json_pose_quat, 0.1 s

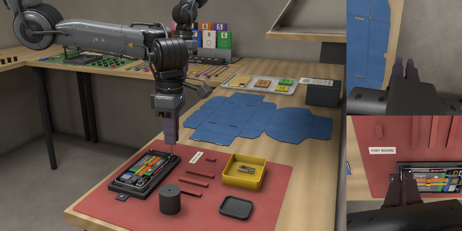R 413 -111 72, 0 0 -100, 18 -98 0, 12. L 269 248 126, 0 -17 -99, -100 -1 0, 10. Base. Camera 754 -761 426, -42 83 -37, 89 45 -2
{"right": {"position": [0.413, -0.111, 0.072], "rotation": [0.000, 0.996, 0.090, -0.001], "gripper": 0.012}, "left": {"position": [0.269, 0.248, 0.126], "rotation": [0.061, 0.707, -0.702, 0.061], "gripper": 0.010}, "base": [0.000, 0.000, 0.000]}

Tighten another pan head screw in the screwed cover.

{"right": {"position": [0.413, -0.111, 0.073], "rotation": [0.000, 0.994, 0.114, -0.001], "gripper": 0.000}}
